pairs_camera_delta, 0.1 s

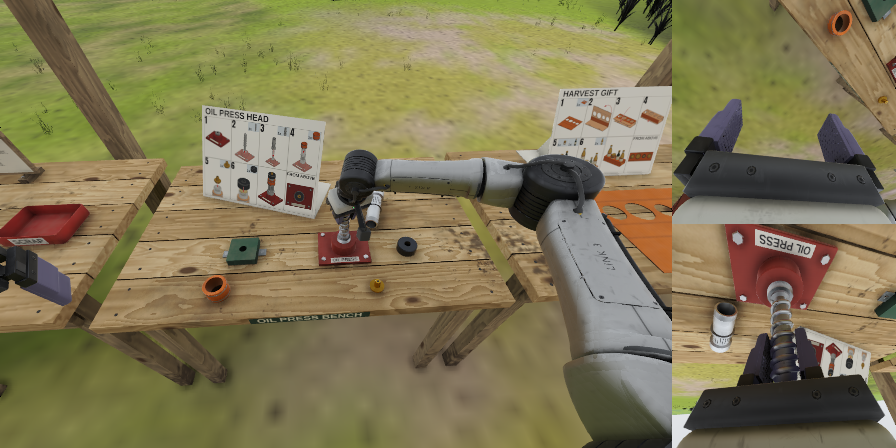R 21 -26 692, -15 43 89, -89 33 -31, 28. L -368 99 294, 2 60 80, 82 -46 33, 94. Base. Head -38 47. Camera 1408, 0 -69 -73

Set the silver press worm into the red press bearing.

R: position x=+0 y=+1 z=+1 rotation rx=+0.1 ry=+0.0 rz=+0.0 grip=+19 | L: position x=+0 y=+0 z=+0 | base forward=+0 left=+0 turn_left=+0.0
